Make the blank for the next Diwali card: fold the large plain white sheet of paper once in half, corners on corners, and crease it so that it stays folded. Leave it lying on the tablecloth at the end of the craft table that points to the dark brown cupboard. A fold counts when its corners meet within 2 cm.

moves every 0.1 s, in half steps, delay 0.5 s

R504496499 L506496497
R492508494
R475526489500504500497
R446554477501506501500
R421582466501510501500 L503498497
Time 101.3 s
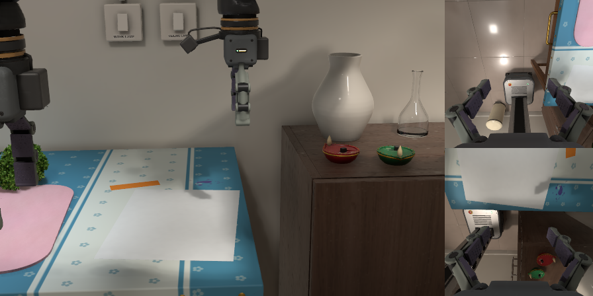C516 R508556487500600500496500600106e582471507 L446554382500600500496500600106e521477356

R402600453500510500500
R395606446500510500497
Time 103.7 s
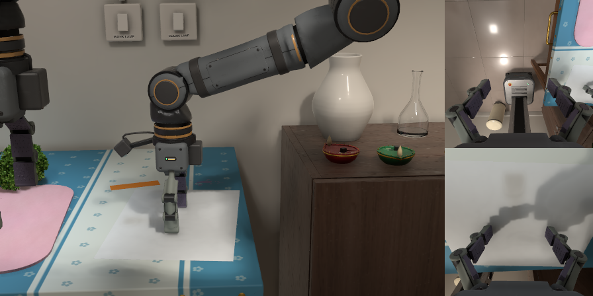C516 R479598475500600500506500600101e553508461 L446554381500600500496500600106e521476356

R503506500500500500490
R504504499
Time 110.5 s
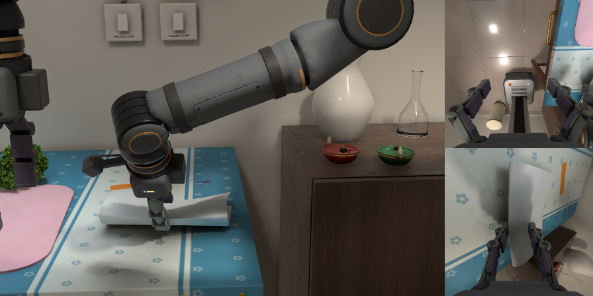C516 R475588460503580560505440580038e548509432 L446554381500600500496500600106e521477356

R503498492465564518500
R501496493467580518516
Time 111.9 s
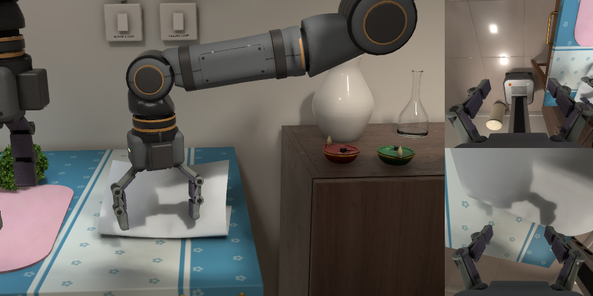C516 R475589452500600502598499522102e554512448 L446554381500600500496500600106e521477356

hold
hold
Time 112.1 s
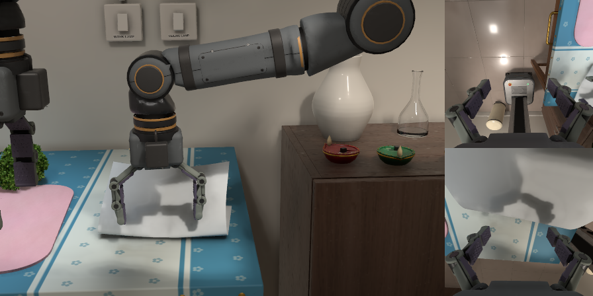C516 R475589453500600500600500505106e554511449 L446554381500600500496500600106e521477356

R503506508
R504516516
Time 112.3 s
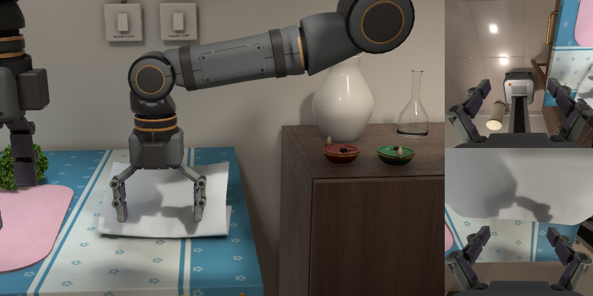C516 R475589453500600500600500495106e554511449 L446554381500600500496500600106e521477356

R504524521
R503528520
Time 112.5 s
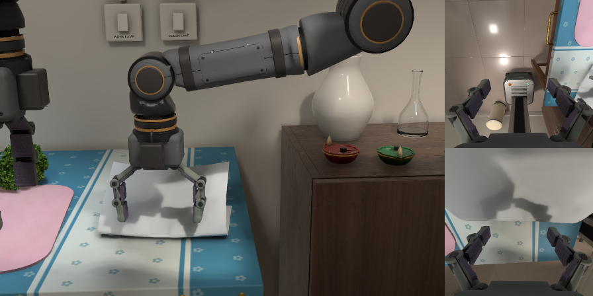C516 R475589453500600501600500494106e554511449 L446554381500600500496500600106e521477356

R503532517
R503532511
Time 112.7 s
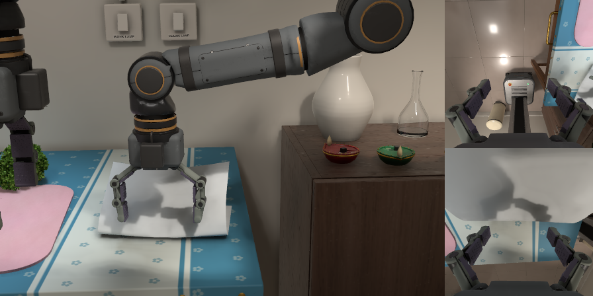C516 R475590453500600501600500493106e554511449 L446554381500600500496500600106e521477356

R503530506
R503524503
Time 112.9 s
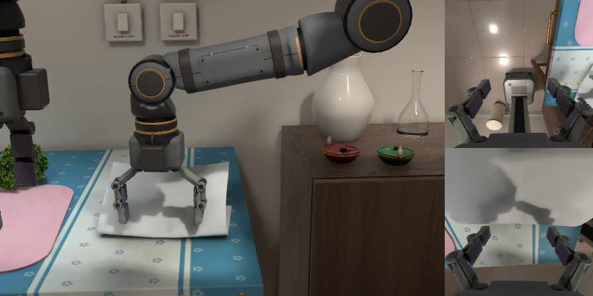C516 R475591455500600500600500494106e554511450 L446554381500600500496500600106e521477356

R503514500
R504506499
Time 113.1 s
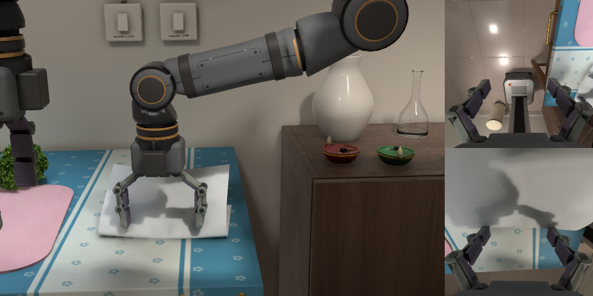C516 R475594457500600500600500494106e553510451 L446554381500600500496500600106e521477356

R504492499
R508478497
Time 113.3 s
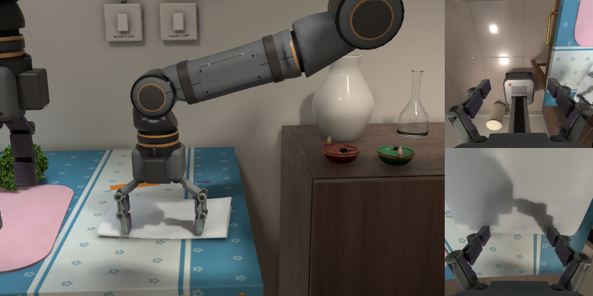C516 R475597458500600500600500494106e551510451 L446554381500600500496500600106e521477356

R531466494
R555466493
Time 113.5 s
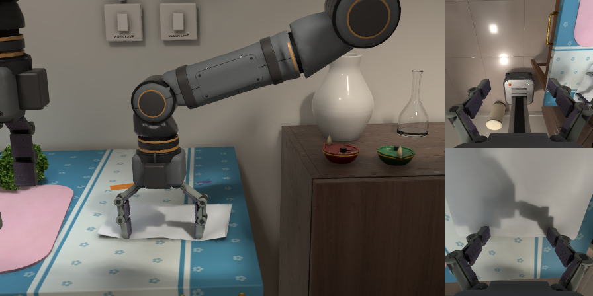C516 R475599458500600500600500494106e550509451 L446554381500600500496500600106e521477356

R559494494
R542520497
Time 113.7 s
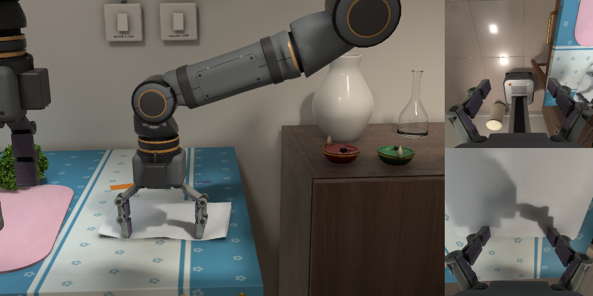C516 R475599458500600501600500494106e550509451 L446554381500600500496500600106e521476356

R520534500
R507530501
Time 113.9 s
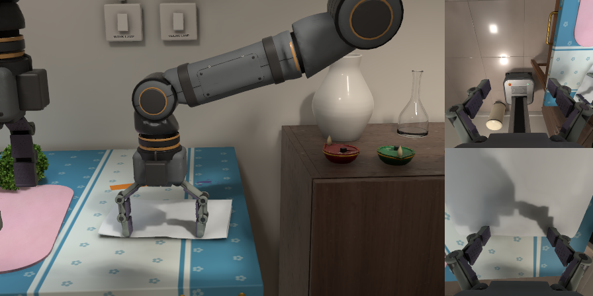C516 R476597458500600500600500494106e551510451 L446554382500600500496500600106e521476356

R500518500
R503506500
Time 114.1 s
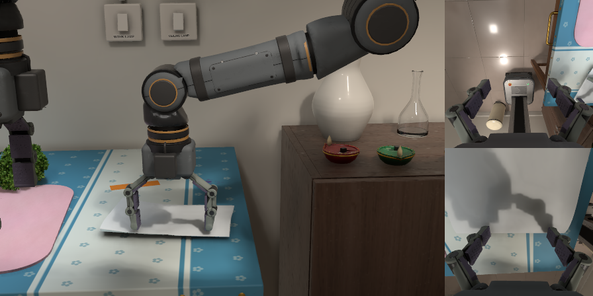C516 R481594457500600501600500494106e557512452 L446554381500600500496500600106e521476356

R504492499
R499476499
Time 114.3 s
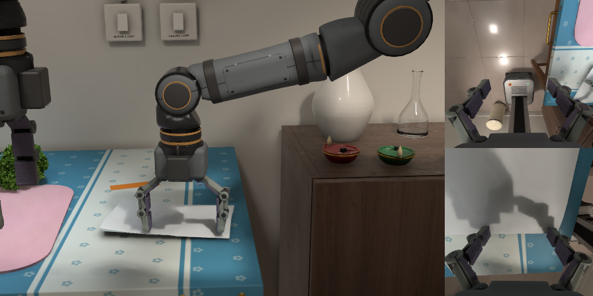C516 R484597457500600500600500494106e561513453 L446553381500600500496500600106e521477356

R475464500
R446460503
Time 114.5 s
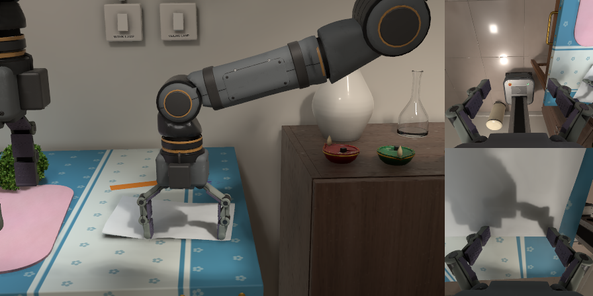C516 R484599457500600500600500494106e560513452 L446554381500600500496500600106e521476356

R424472503
R417492504
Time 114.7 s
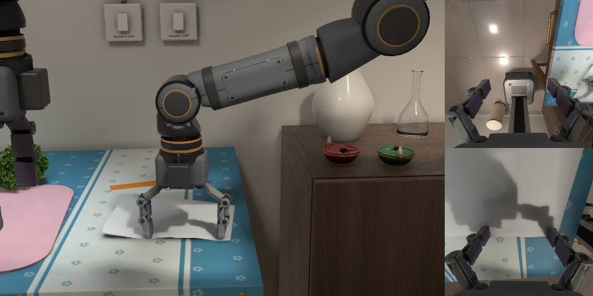C516 R484599457500600500600500494106e560512452 L446554381500600500496500600106e521476356

R431516504
R452532503
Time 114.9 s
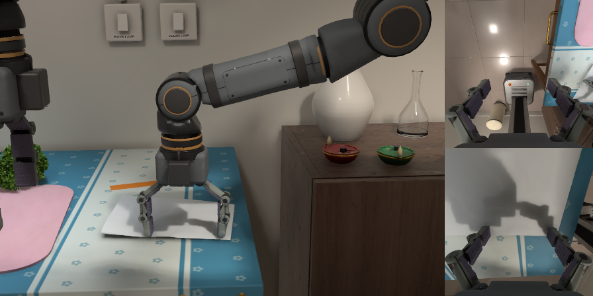C516 R484597457500600500600500494106e561513452 L446554381500600500496500600106e521476356

R479534501
R496524499
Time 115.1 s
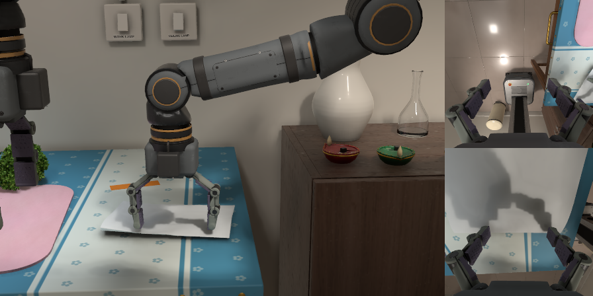C516 R479594458500600500600500493106e558512452 L446554381500600500496500600106e521476356

R503514497
R506508497
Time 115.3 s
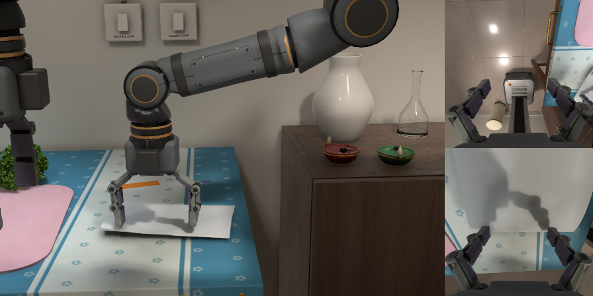C516 R471594458501600500600499493106e549509451 L446554381500600500496500600106e521477356

hold
hold
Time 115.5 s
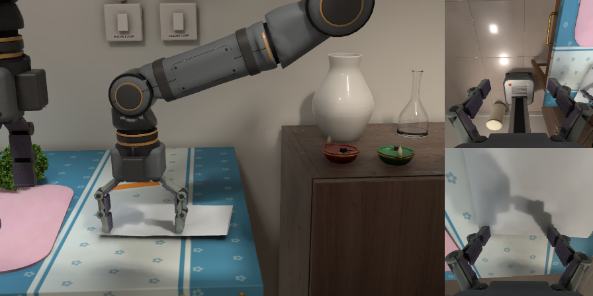C516 R466598459501600500600499493106e539504450 L446554381500600500496500600106e521477356

hold
R506492497
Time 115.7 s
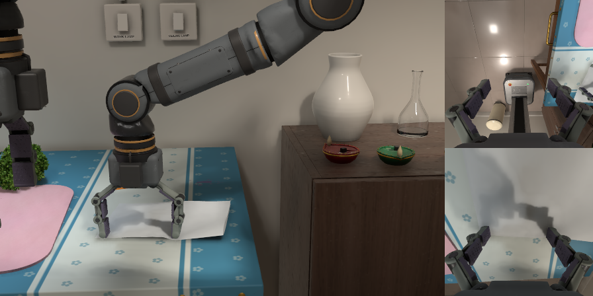C516 R466599459500600500600500493106e538503450 L446554381500600500496500600106e521477356

R506472494
R507446490
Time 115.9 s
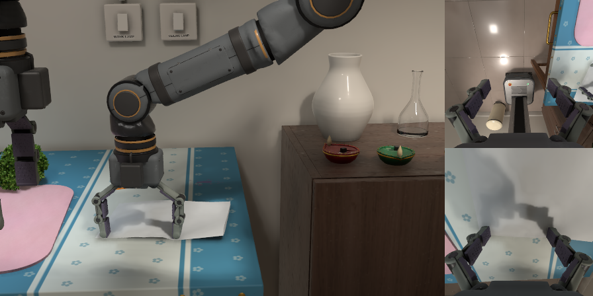C516 R466599459500600500600500494106e537503449 L447554381500600500496500600106e521477356

R510422482
R517412472
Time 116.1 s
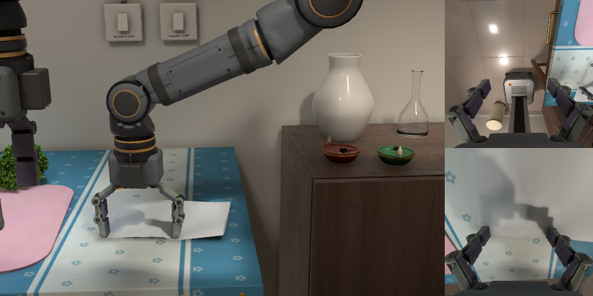C516 R466599459500600500600500494106e537503449 L446554381500600500496500600106e521476356

R521412465
R521424462
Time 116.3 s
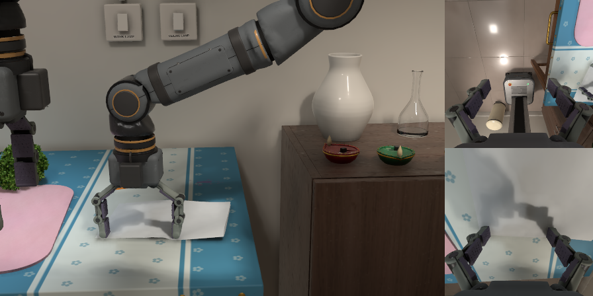C516 R466599459500600500600500494106e537503449 L446554381500600500496500600106e521476356

R520438460
R520452460
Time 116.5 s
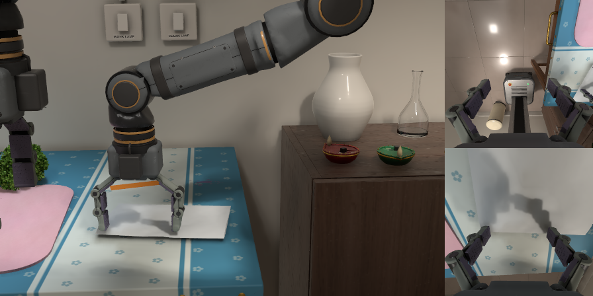C516 R466594458500600500600500493106e541505450 L446554382500600500496500600106e521476356

R518460462
R514474472
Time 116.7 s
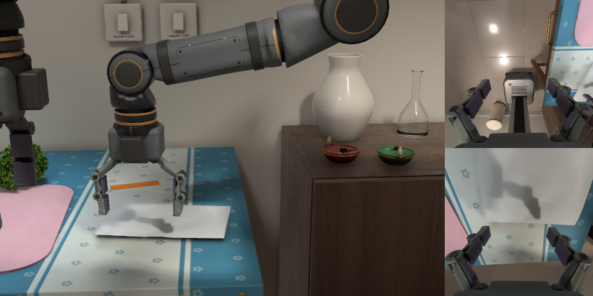C516 R468584455499600500600501493106e548509450 L446554381500600500496500600106e521477356

hold
hold
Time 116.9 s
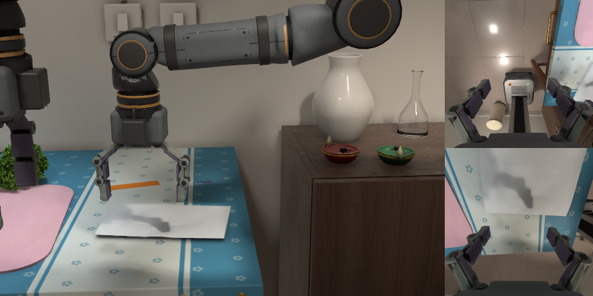C516 R469579452499600501600501493106e550510450 L446554381500600500496500600106e521477356

R503498497
hold
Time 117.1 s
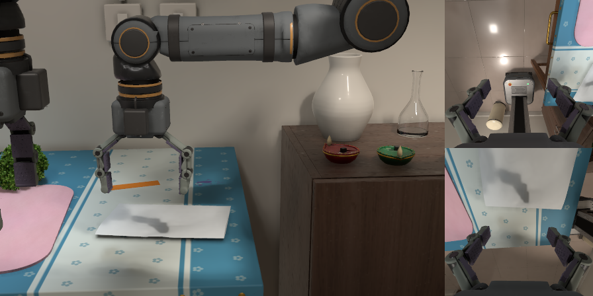C516 R471575449500600500600500493106e552511448 L446554381500600500496500600106e521476356

hold
hold
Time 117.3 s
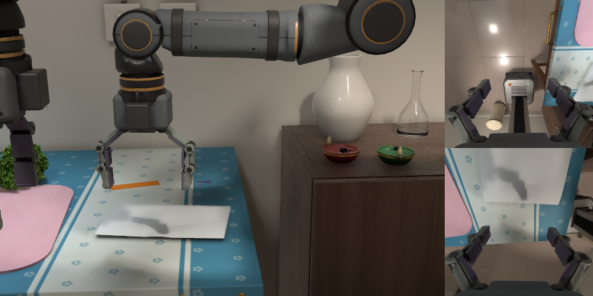C516 R472573447500600500600500493106e554511447 L446554381500600500496500600106e521476356

hold
hold
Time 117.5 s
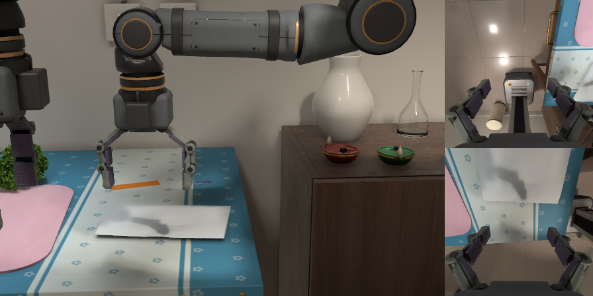C516 R472573446500600500600500493106e554511446 L446554381500600500496500600106e521476356

hold
hold
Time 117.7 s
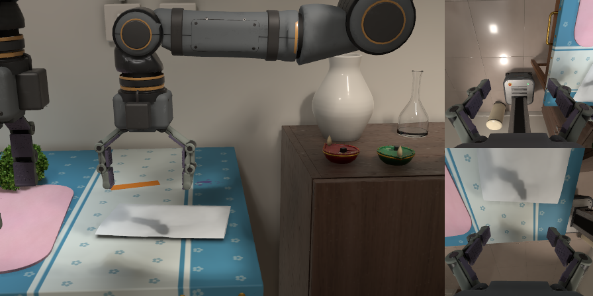C516 R472573446500600500600500493106e554512446 L446554381500600500496500600106e521476356

hold
hold
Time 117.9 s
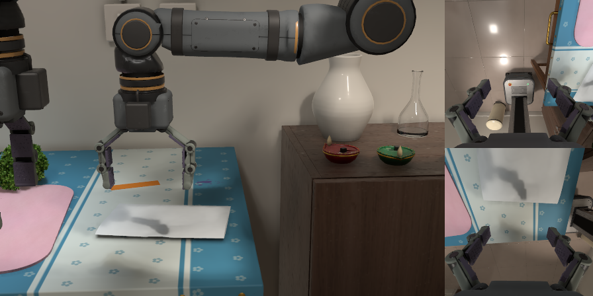C516 R472573446500600500600500493106e554512446 L446554381500600500496500600106e521477356

hold
hold
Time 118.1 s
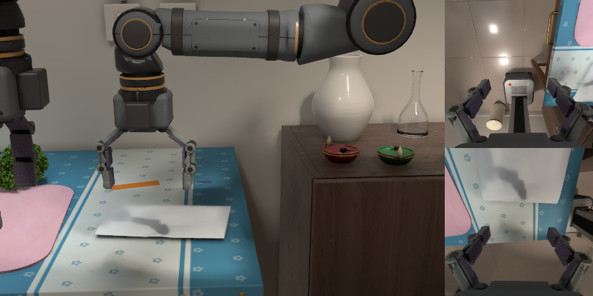C516 R472573446500600500600500493106e554512446 L446554381500600500496500600106e521477356

hold
hold
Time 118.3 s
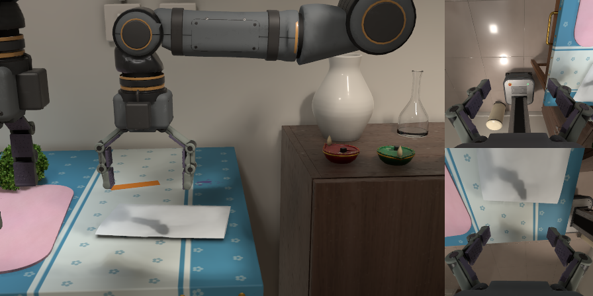C516 R472573446500600500600500493106e554512446 L446554381500600500496500600106e521477356

done
